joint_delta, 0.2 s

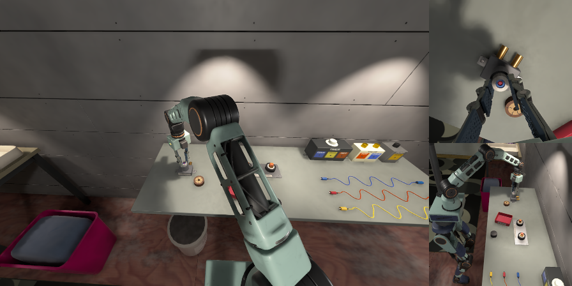R joints -30 50 4 71 -4 61 -9, 540 327 93, -3 -2 -100, 70 -72 0, 30. Torso joints 401. Base. Camera 4 138 687, 76 3 -65, 3 -100 0

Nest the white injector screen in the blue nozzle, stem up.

R501502501498501502499488 B500500500
